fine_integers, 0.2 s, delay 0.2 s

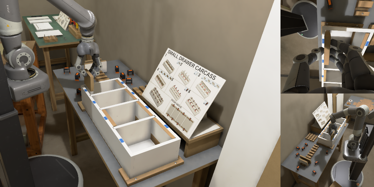R 330 -190 242, -2 1 -100, 96 -29 -3, 13, tips 0 -20 175, 30 16 178, 0 16 178, -30 17 178. Base. Camera -378 -1221 835, 64 58 -50, 69 -72 5
32981,-18971,24203,-25065,-18576,213,1319,0,-2000,17544,3034,1630,17808,0,1649,17823,-3034,1693,17794,0,0,0

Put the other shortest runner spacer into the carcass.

32860,-18979,23192,-25097,-18425,-35,0,0,-1200,17244,3034,1130,17608,0,979,17612,-3034,1171,17624,-8,-2,-2
